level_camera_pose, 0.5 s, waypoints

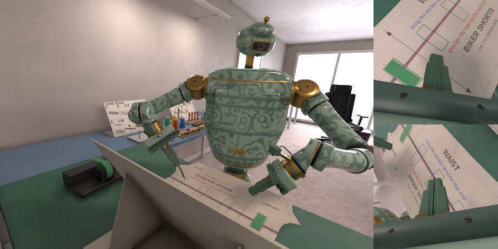R -21 281 566, 60 75 -28, -78 49 -38, 0. L 227 337 506, -68 71 19, 26 0 97, 0. Base. Camera 404, 1 25 97, 100 -5 0
R495570392560575472422549462000 L557584376432571519526500597000 B500500500

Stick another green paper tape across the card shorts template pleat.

R534577383564576499443547432000
